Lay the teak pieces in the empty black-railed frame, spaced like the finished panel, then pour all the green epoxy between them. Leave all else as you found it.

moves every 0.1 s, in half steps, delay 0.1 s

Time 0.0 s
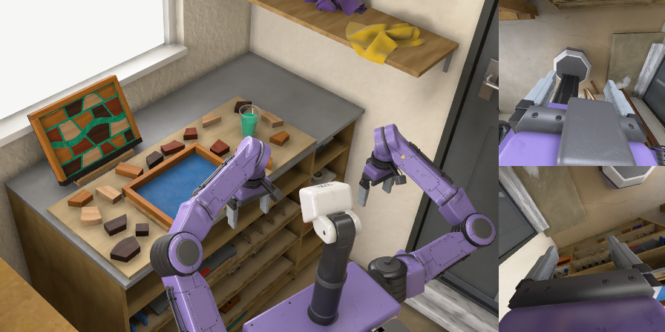C540 R610813594500600500420500440094e666794542 L516794548500600500581500559094e476750474

hold
R500496500 L500496500
R500484500e500484500 L500484500e500484500
R500466500e500466500 L500466500e500466500
R500446500e499450502 L500446500e501448498
R499430497e497442503 L499432497e504440500
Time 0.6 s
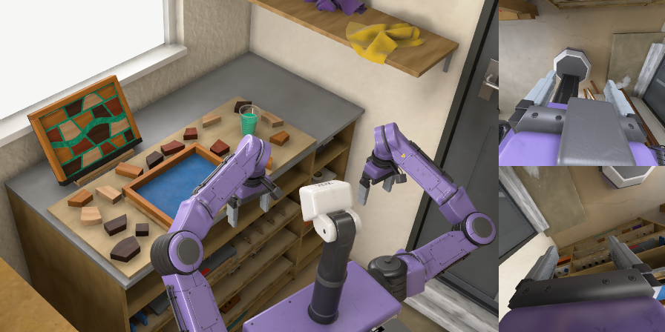C540 R610810594500600500420500440094e666790542 L516791548500600500581500559094e476746474

R499432497e497442503 L499434497e503440499
R500436500e499442502 L500436500e503442499
R500442500e500444500 L500442500e500444500
R499446502e500444500 L500444500e500444500
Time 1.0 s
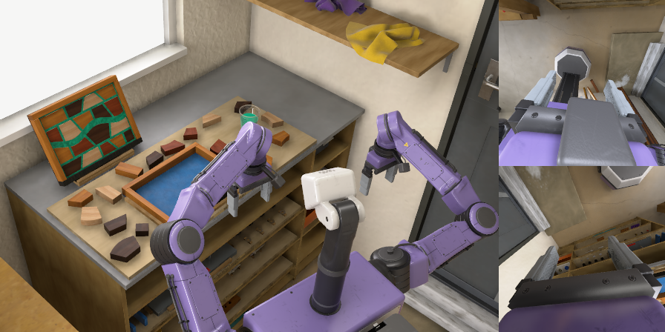C540 R610800593500600500420500440094e666780542 L516780548500600500580500559094e477736474

R500446500e500444500 L500446500e498444499
R500450500e501444496 L500450500e497444501
R500460500e504450495 L500462500e495452502
hold
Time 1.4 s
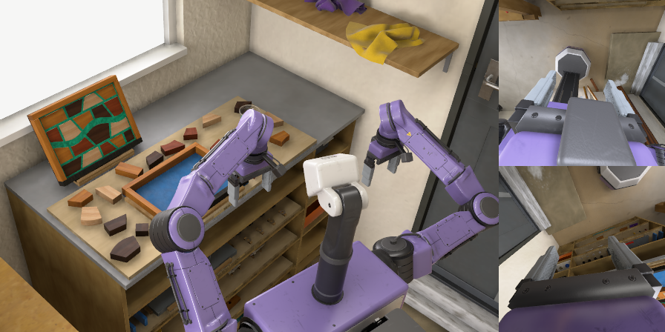C540 R610791594500600500420500440094e666772542 L516772548500600500581500559094e477727474

hold
hold
hold
B501500499
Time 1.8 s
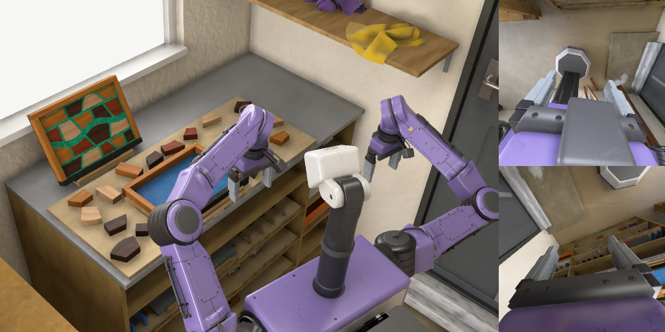C540 R610789594500600500420500440094e666770542 L516770548500600500581500559094e476726475

B505500492
B511500480
R500500500 B519499466
B527499455
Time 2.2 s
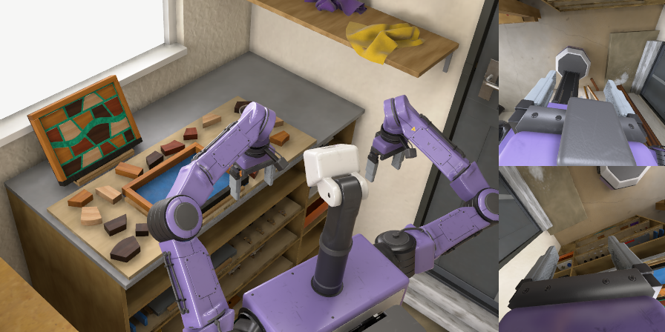C540 R615789594500600501417500444094e668770540 L518770552500600500583500555094e475726482

B534498445
R501502503 B539498436
L501500503 B543497427
B546497423
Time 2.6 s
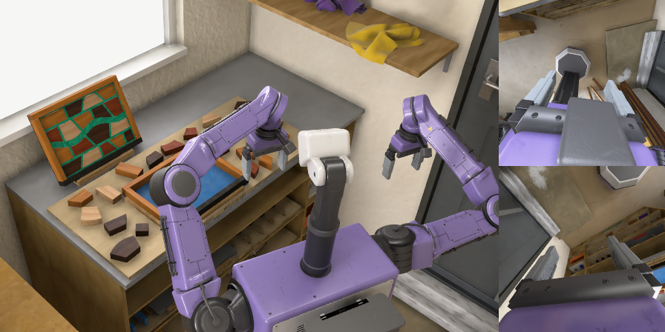C540 R631789596500600500409500460094e674770533 L528770573500600500592500540094e473726510

B549496419
B550496418
R502500501 B549496418
B547496422
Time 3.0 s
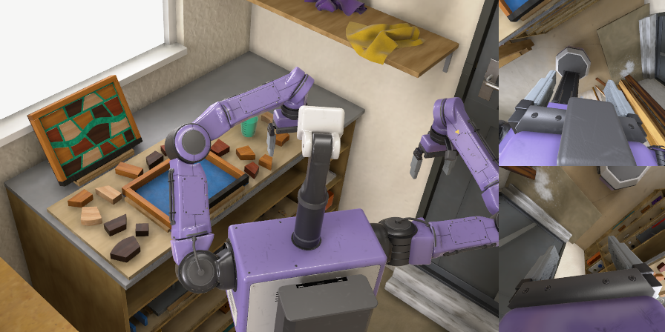C540 R652789595500600500402500482094e679770523 L548770596500600500598500517094e479726548

B544497427
B540497434
B535498442
R498498499 B529498451
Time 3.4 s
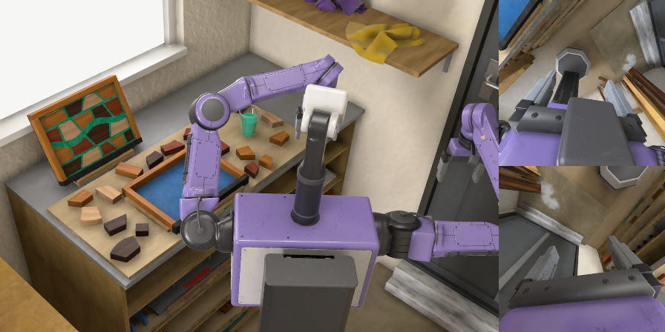C540 R670789589500600500400500502094e682770514 L567770611500600500600500498094e491726577

B522499464
B515499476
R496498499 L495498496 B507499489
L494498498 B503499501
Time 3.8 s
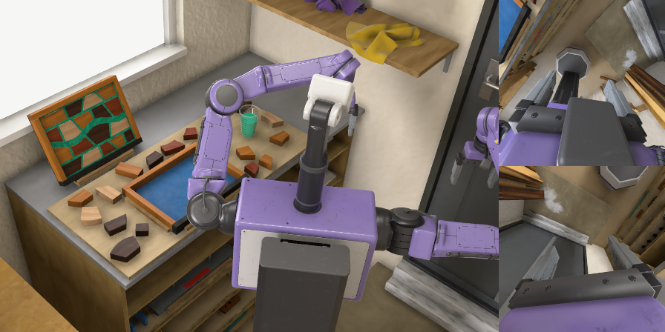C540 R676789587500600500400500509094e683770511 L575770616500600500600500490094e497726588

B503499514
B507499527
R498500506 B511500541
R496502509 L497502507 B514500554
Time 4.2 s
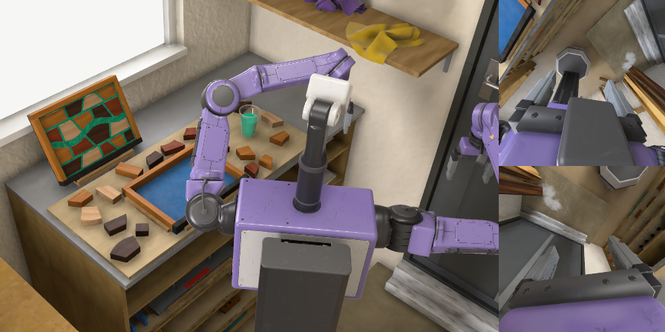C540 R671789597500600501400500503094e683770522 L569770619500600500600500497094e492726587

B517500565
L493500502 B518501573
R496498500 B520501580
B521501585
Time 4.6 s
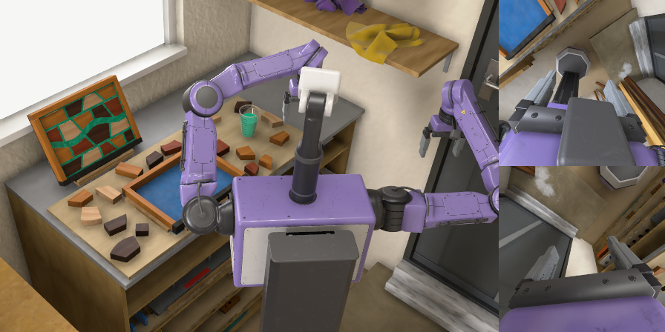C540 R652789626500600500401500484094e679770555 L548770629500600500599500516094e479726582

B522501586
B521501587
B521501584
B520501578
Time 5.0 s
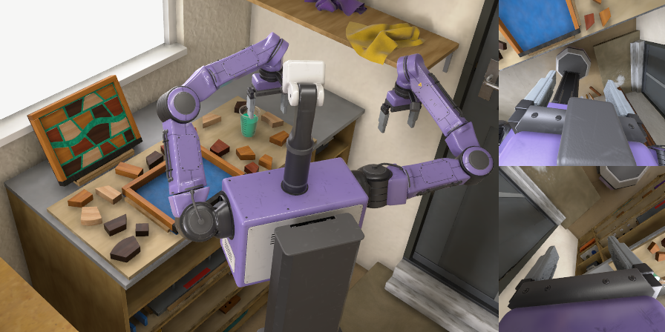C540 R624790656500600500408500462094e666770592 L521770634500600500593500538094e465726573

B518501570
B515501561
B512501549
R503498497 B509500536
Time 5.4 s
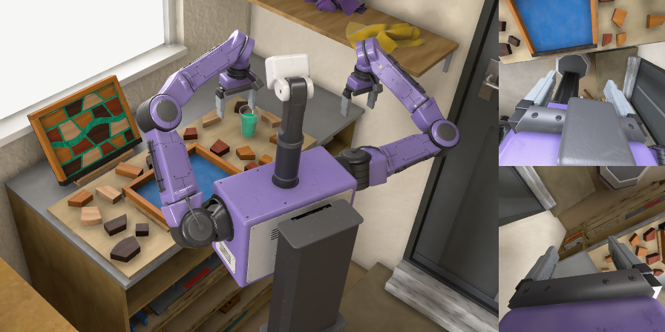C540 R598789673500600500415500447094e651770617 L501770634500600500585500553094e456726564

B506500521
R506498496 L505498498 B503500508
R508500497 L506500500
hold
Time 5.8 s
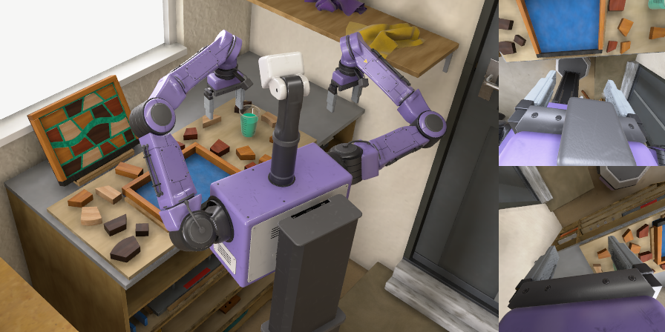C540 R592789676500600500418500443094e647770622 L497770633500600500583500556094e454726561

R503500499
hold
hold
L498500499
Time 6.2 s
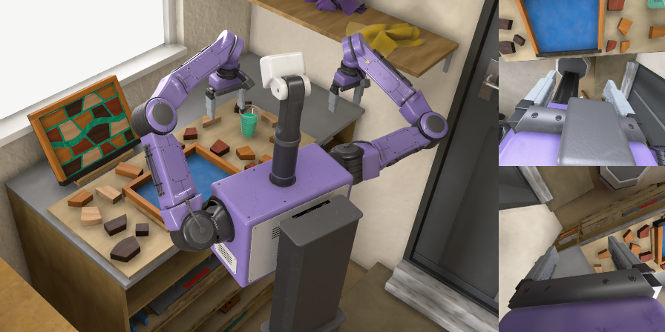C540 R593789676500600500418500443094e647770622 L497770634500600500583500556094e455726562

hold
hold
L500500500
L499500502502498501500
L497502507504496501500
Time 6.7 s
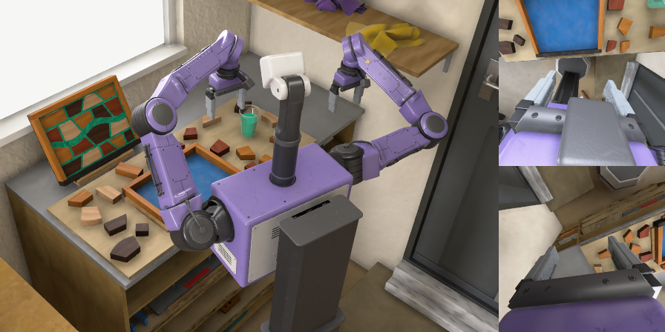C540 R593789676500600500417500444094e647770622 L497770633500600500583500556094e455726562

L495504513508492501500
L490504520512488503500
L486506531518484503500
L479504541524480505500
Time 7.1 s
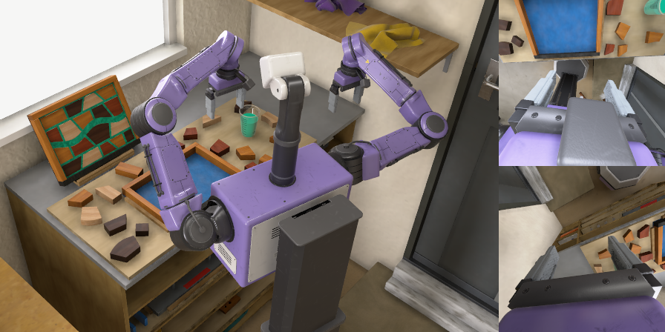C540 R593789676500600500417500444094e647770622 L496771636499600504580498560094e454726562

L477504553532476506500
L473500562538472507500e492498493
L474496571546470503500e491498490
L473488580551468501500e489498489
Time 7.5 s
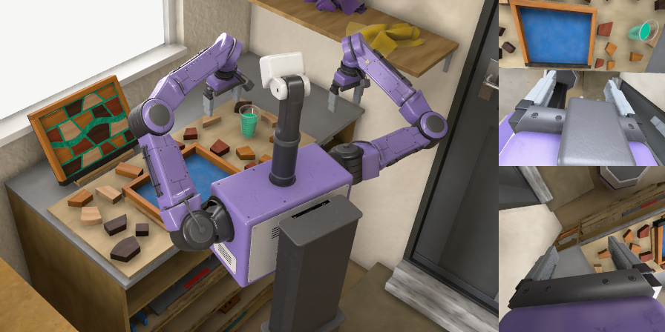C540 R593789676500600500417500444094e647770622 L493771644494598521572490569094e452726561

L475482585555468496500e487500490
L480474589562468490500e484500491
L488464590565470483500e483502489
L498456587568474475500e481502488
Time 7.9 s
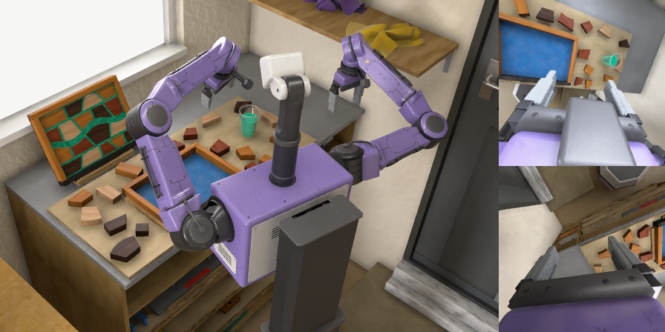C540 R593789676500600500417500444094e647770622 L489769658490587548558466574094e450726560

L510446584569480467500e481504488
L524440576569486461500e479504487
L536434566567494451500e477504487
L553430551563504443500e477504487
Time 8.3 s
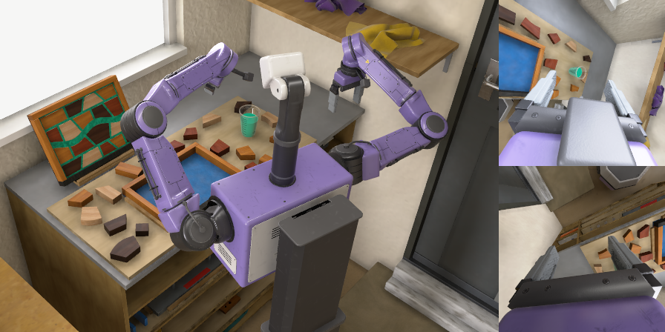C540 R593789676500600500417500444094e647770622 L491761671496565576541432561094e448727558

L568428534559516439500e476504484
L584422516554530440500e478506485
L600410497553546448500e480504486
L618404474552562462500e484502487
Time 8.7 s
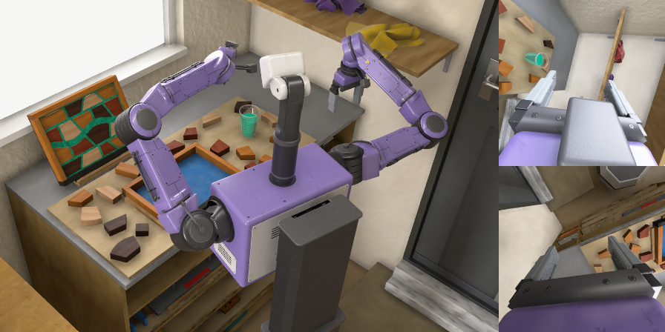C540 R593789676500600500417500444094e647770622 L501749677520536591518407533094e444728556

L632416445547578480500e487502489
L635446414534588496500e487502489
L629492386517594511500e487502489
L611538368498592527500e488502491
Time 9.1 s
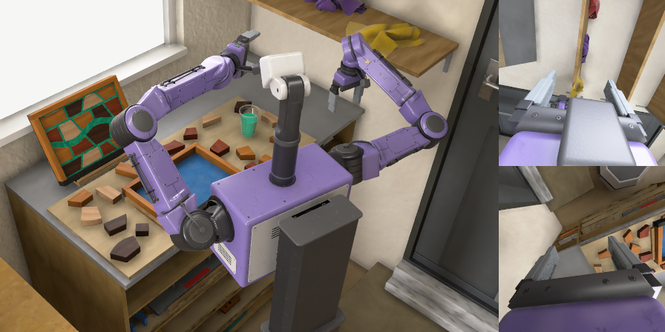C540 R593789676500600500417500444094e647770622 L521736669558510581513401503094e443728554

L580584359483586543500e488502491
L542620362469576557500e490502492
L498648370460562573500e492502493
L453662386456544584500e492500493
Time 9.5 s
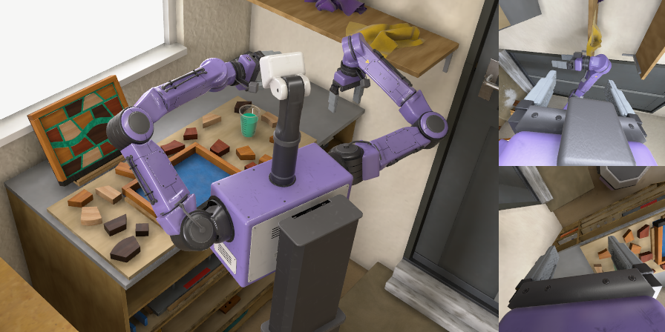C540 R593789675500600500417500444094e647770622 L534749647584531545535406500094e441728552

L408662406456526594500e493500491
L372650428458510600500e495500491
L343630446466494603500e497500492
L322604466474482604500e496498494
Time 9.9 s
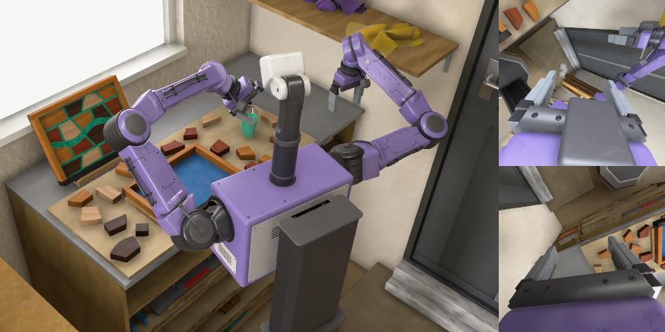C540 R593789675500600500417500444094e647770622 L520774632562576521576436511094e439728551

L309574482485472602500e496498494
L306542496493466598500e498498495
L313514505504464594500e500498496
L324490510510462588500e500498496
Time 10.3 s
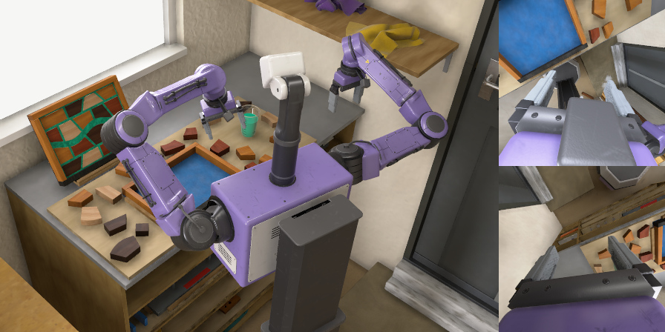C540 R593789676500600500417500444094e647770622 L491786629510598519595485528094e438728550

L342470513516464579500e500498496
L359458513521466571500e500498496
L379450512522468563500e500498496
L399446510522472554500e499498497
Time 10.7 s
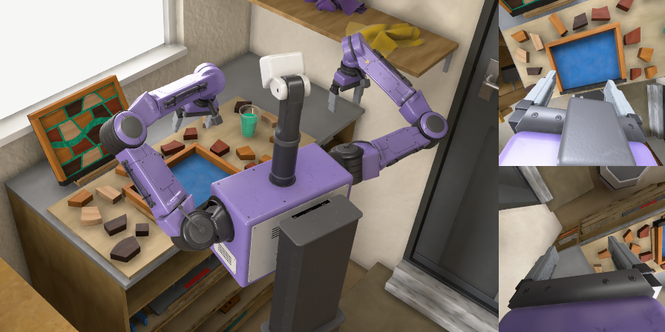C540 R593789676500600500417500444094e647770622 L466782631465591524586521546094e438728549

L419448509521478545500e501498498
L439456506518484535500e499498497
L457466505514488525500e501500498
L475478503509492516500
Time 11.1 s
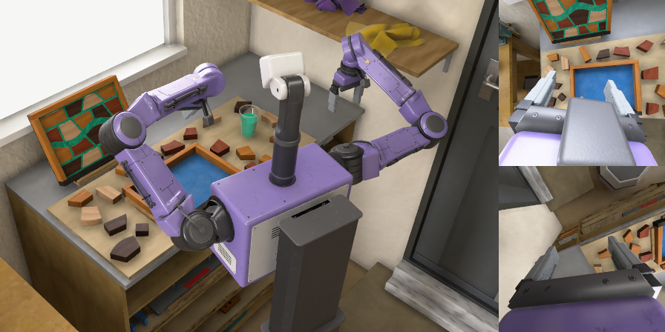C540 R593789676500600500417500444094e647770622 L453774633442577528573534559094e437728548

hold
L496496500
L498498499
hold
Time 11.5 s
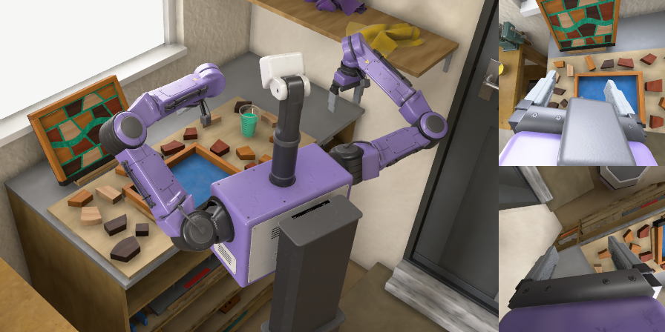C540 R593789676500600500417500444094e647770622 L451772633437573528570536562094e438728548

hold
hold
R500502500
R499506504501494496500
R496516509505484493500
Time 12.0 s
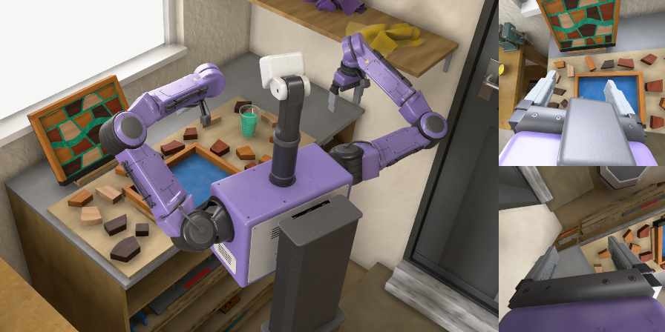C540 R593790676500600500418500443094e647770622 L451772633437573528570536562094e438728548

R491528518510470487500
R483542526514456482500
R476552533519440475500
R469562539520426471500
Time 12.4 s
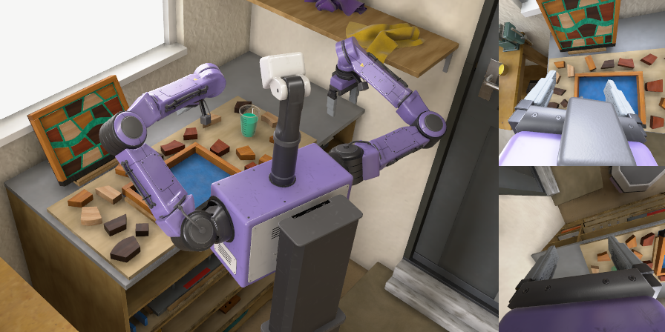C540 R591795679508599507432511428094e646771624 L451772633437573528570536562094e438728548

R457570543522410466500
R444574549526398463500
R426574550527384459500
R407570549531374459500
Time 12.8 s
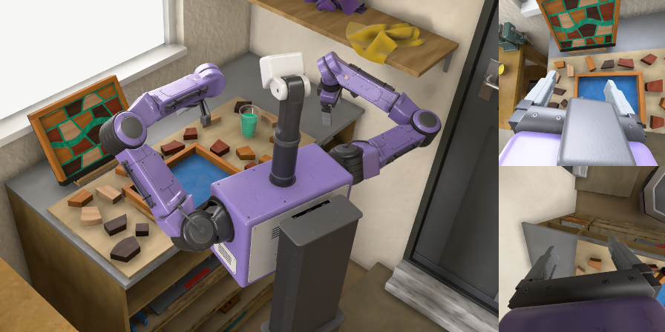C540 R583807687519594528481531407094e643773629 L451772633437573528570536562094e438728548

R386562547535364456500
R365550543539360457500
R347534538545358458500
R331516534552360462500
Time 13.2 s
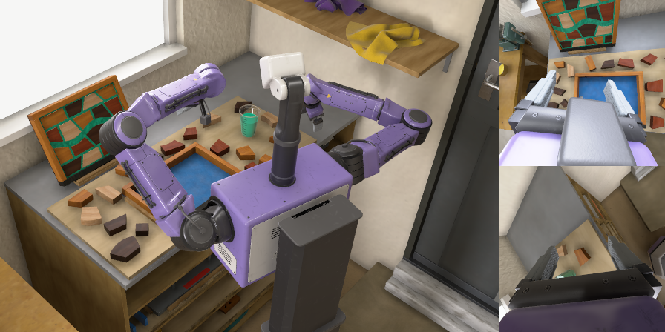C540 R564816694508582556556543429094e638777635 L451772633437573528570536562094e438728548

R321496528559362465500
R314474519567366466500e470514531
R310456506575370469500e466506532
R308442490583372470500
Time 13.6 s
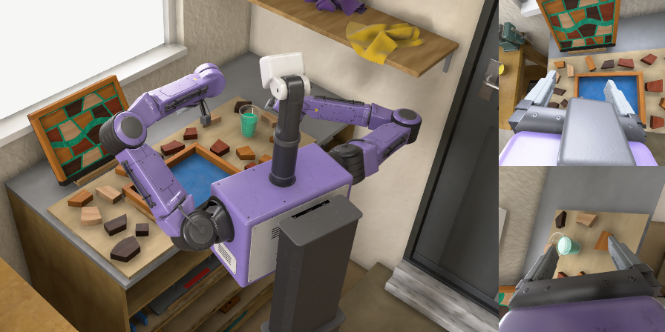C540 R536814699473561574592539502094e633780640 L451772633437573528570536562094e438727548

R309436467589374471500
R313434441597376472500
R322438412604378472500e460502529
R334444382612378472500e458492531
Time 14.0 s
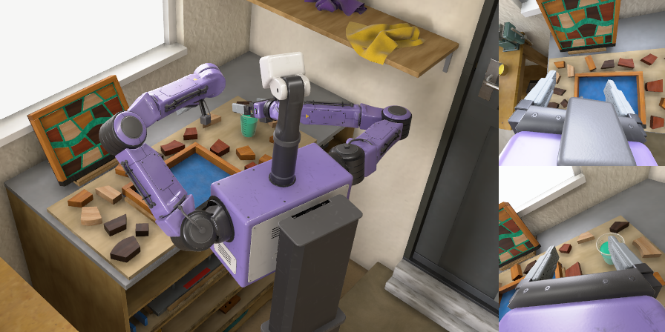C540 R505804692431533564569504572094e627781645 L451772633437573528570536562094e438728548

R353454356622378473500e458486529
R375468332633378475500
R401488316641378476500
R429512310648378479500
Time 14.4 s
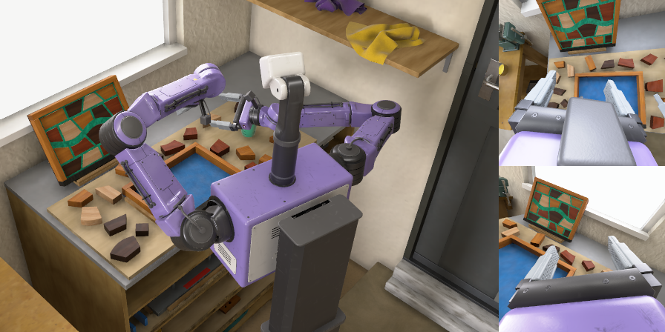C540 R483798668404515523510439579094e620779650 L451772633437573528570536562094e438728548

R460538314654376481500
R493566329655376484500
R523592354652376485500e452454518
R549612388649376484500
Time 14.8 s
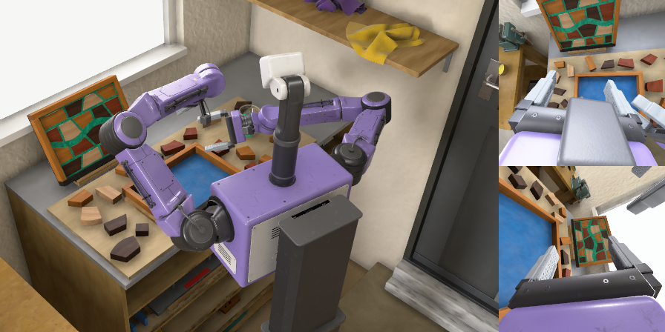C540 R479806639408527473472404498094e612773654 L451772633437573528570536562094e438728548

R572624427642378483500
R588626468633380480500e460446508
R600620508621384477500e462444504
R604606541610390473500e465442501
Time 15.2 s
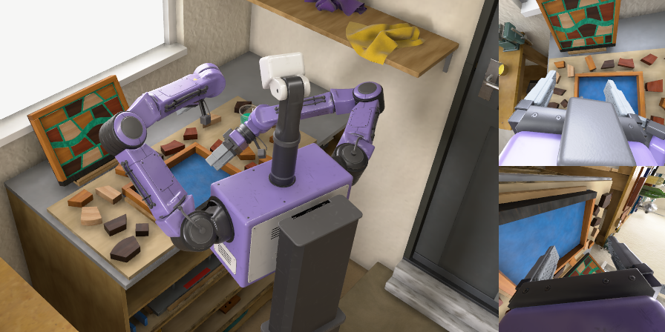C540 R491826630438565455493439421094e605766655 L451772633437573528570536562094e438728548

R605590565599398468500e468446498
R602570584589408466500e472450495
R595552592578418466500e474454494
R585534594565428466500
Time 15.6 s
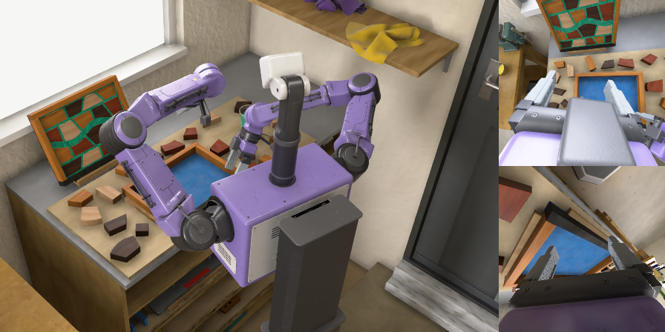C540 R508839641473592472534482408094e601758655 L451772633437573528570536562094e438728548

R573518592556438468500
R560508582546450471500
R548500569536462475500
R534498550525472480500
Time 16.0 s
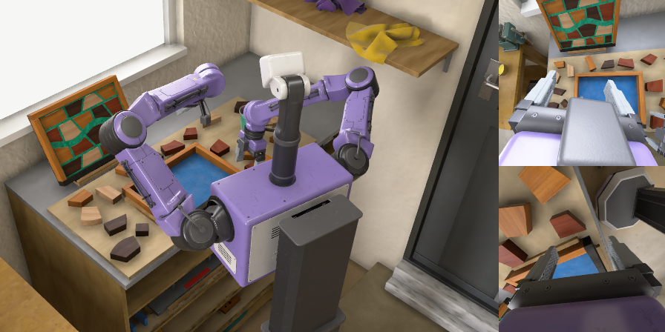C540 R519842654494600493560498420094e599753654 L451772633437573528570536562094e438727548

R522496532516484487500
R510498517509492493500
hold
hold
